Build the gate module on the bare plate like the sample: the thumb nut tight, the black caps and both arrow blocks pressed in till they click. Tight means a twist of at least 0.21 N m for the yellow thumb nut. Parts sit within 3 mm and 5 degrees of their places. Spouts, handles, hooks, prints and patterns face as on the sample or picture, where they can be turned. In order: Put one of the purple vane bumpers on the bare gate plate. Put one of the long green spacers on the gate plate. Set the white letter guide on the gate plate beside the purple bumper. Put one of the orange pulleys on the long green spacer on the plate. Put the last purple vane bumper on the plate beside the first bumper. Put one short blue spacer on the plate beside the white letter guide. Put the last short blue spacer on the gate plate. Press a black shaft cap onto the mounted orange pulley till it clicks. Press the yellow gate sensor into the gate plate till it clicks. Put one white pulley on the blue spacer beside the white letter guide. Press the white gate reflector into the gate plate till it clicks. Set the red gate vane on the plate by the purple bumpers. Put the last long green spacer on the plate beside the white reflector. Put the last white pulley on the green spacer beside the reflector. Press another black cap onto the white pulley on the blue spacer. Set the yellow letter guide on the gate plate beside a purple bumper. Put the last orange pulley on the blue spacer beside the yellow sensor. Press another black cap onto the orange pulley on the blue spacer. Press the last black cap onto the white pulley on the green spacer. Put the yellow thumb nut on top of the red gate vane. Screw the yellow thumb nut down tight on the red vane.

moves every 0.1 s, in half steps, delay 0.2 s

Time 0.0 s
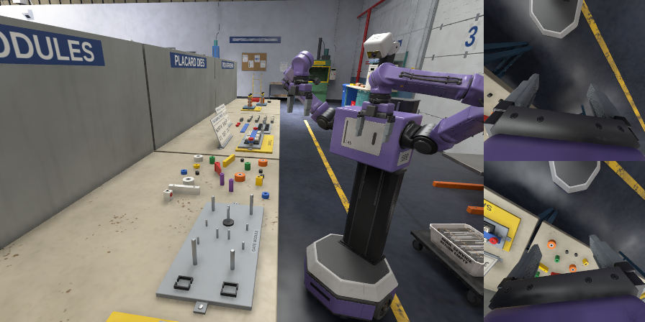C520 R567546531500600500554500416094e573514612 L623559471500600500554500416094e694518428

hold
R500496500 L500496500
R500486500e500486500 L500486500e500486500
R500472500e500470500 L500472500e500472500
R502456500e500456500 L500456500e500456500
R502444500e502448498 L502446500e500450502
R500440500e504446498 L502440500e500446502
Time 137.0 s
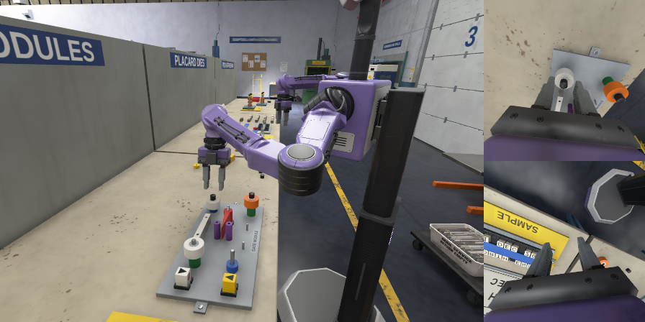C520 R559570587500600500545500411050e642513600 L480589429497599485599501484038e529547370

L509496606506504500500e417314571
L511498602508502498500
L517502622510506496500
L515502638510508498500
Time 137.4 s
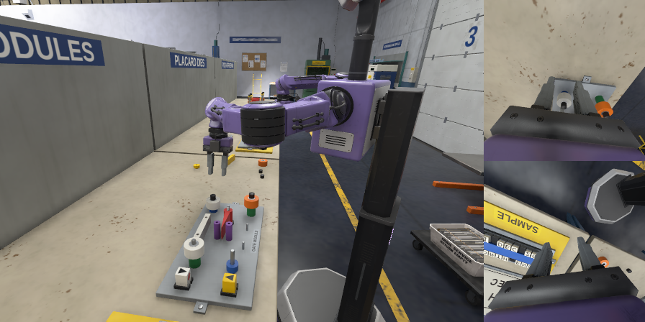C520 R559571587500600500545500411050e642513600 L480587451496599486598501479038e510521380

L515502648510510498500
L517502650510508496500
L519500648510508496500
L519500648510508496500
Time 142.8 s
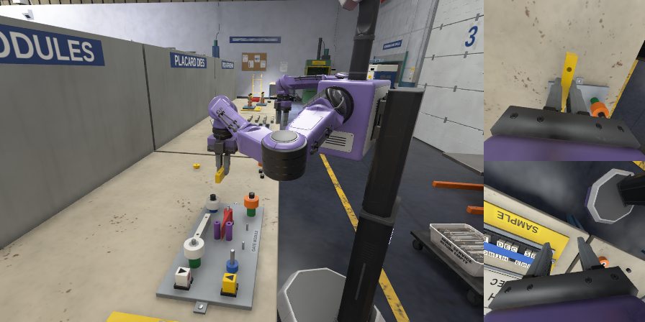C520 R559571587500600500545500411050e642513600 L486585444499600502597501476015e526544370

L535502356496492500500
L545502360
L543502388496496500500
L531504426
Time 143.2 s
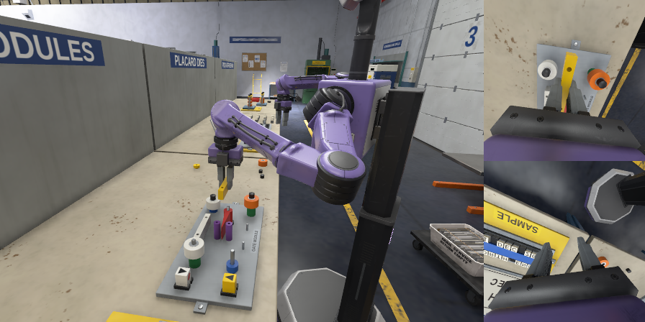C520 R559571587500600500545500411050e642513600 L491586417499600501598501480015e553550363

L518506460
L512508472498498498500
L510506474
L512506472
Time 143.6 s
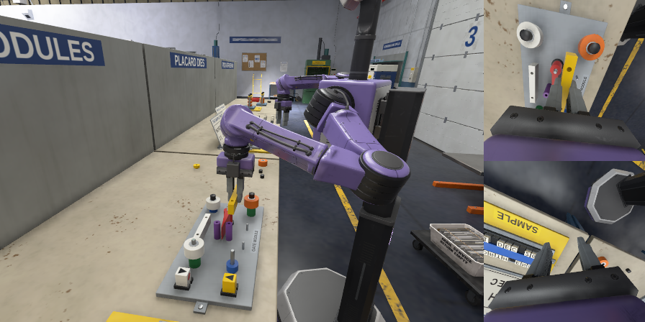C520 R559571587500600500545500411050e642513600 L497586402499600500598501482015e570549363

L514506472e530466494
L514506472e530418484
L514506470e526352480
Re500506500 L512508476e512304488
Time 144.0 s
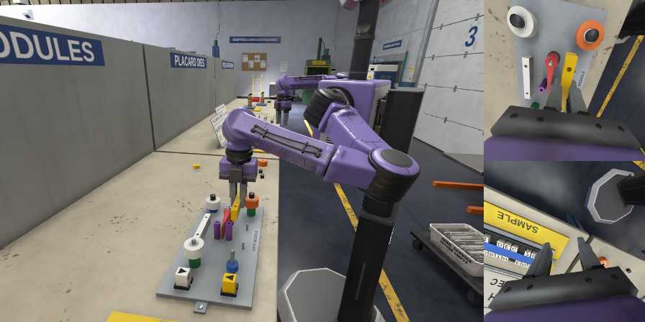C520 R559571587500600500545500411050e642513600 L500588397500600500599500483015e575547363

L512516480e486280512
L510526484502498500500e470316526
L508530482e470374528
L508532478e470412528
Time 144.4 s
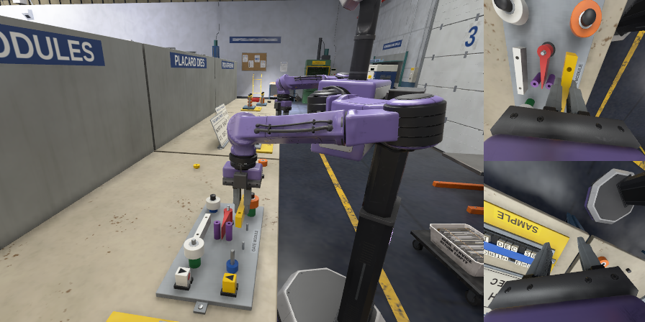C520 R559571587500600500545500411050e642513600 L502589392500600499599500483015e577515361

L510532480500498502500e470438524
L508532486e476468512
L504524496
L500514500
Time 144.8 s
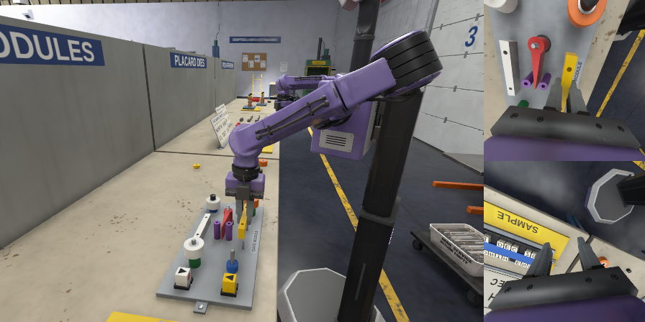C520 R559571587500600500545500411050e642513600 L504595388500600500599500484015e571495366

L500504500
hold
hold
L500504500
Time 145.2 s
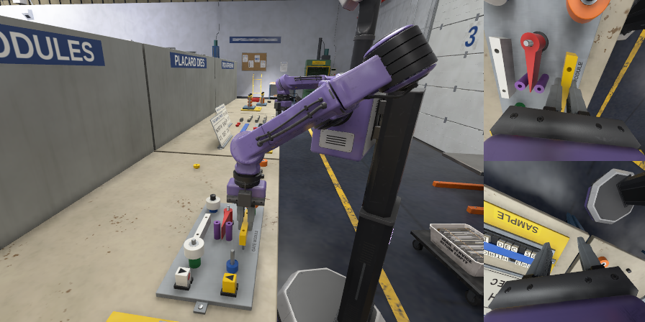C520 R559571587500600500545500411050e642513600 L504599388500600500599500484015e569494366

L500510498
L500516498
L500520498
L500524500
L500524500
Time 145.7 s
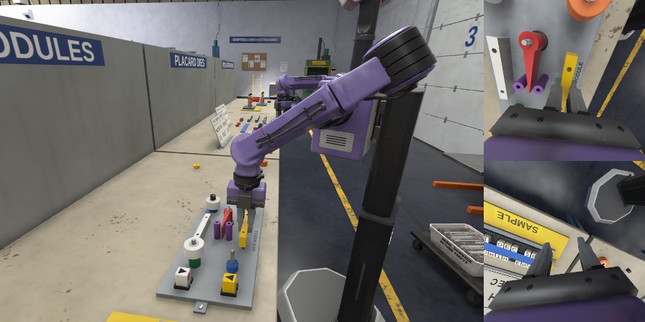C520 R559571587500600500545500411050e642513600 L504600387500600500599500484015e568495366

L500520500
L500516500
hold
hold
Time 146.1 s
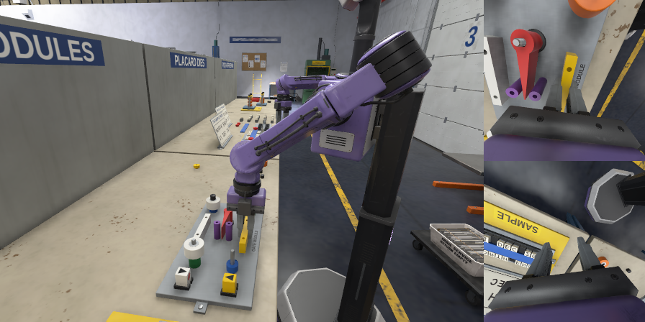C520 R559571587500600500545500411050e642513600 L504605387500600500599500484015e565497364

hold
L502504500500500500514
hold
L500502500
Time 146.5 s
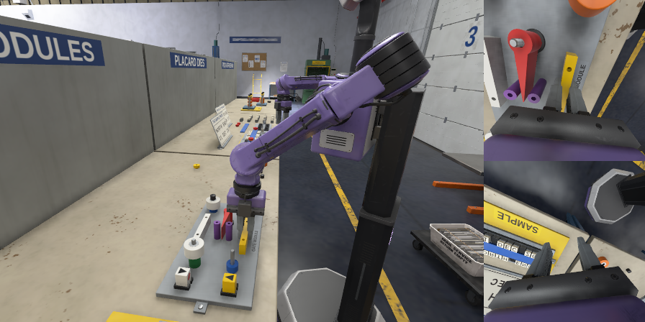C520 R559571587500600500545500411050e642513600 L504605387500600500599500484015e565497364

hold
L500488500
L500472500
L498452502
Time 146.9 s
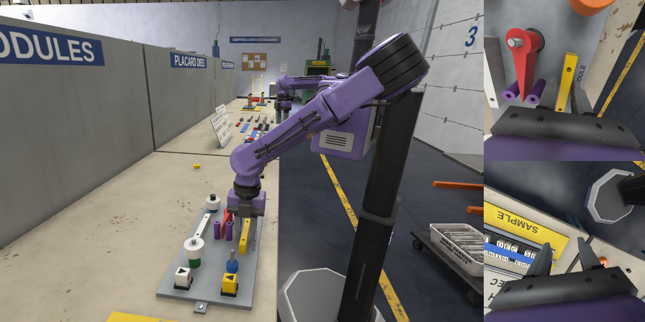C520 R559571587500600500545500411050e642513600 L504606387500600500599500484029e565498364

L496436504
L488430510
L476426518e520508498
L464428534e500516492
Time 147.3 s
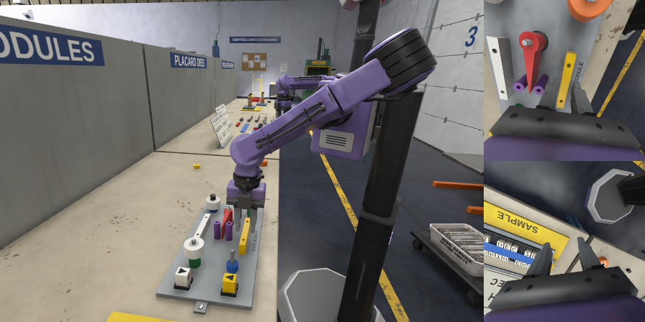C520 R559571587500600500545500411050e642513600 L504598388499600500599501484029e569495366

L456432548e478512492
L451448572500498498539e442506494
L447468604500494498500e406514493
L451486630500486500500e384526495
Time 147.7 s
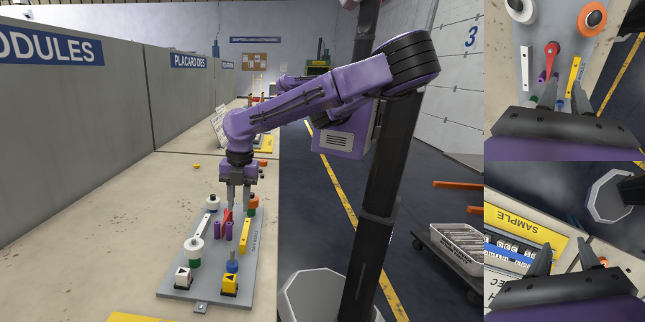C520 R559571587500600500545500411050e642513600 L498585393499600499599501484029e570496365

L461496642498478502500e372536503
L479502644496472502500e370546513
L495506646496470500500e366556525
L509510646496468500500e366576535
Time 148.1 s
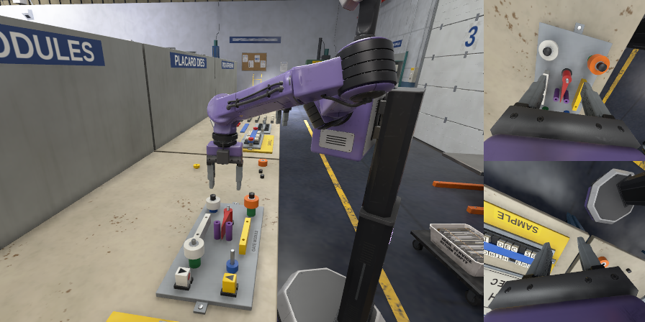C520 R559571587500600500545500411050e642513600 L489581414500600498600500492068e550500364

L519512646498468500500e368602549
L527510644498468500500e371616567
L533508642496470500500
L543506640496470500500
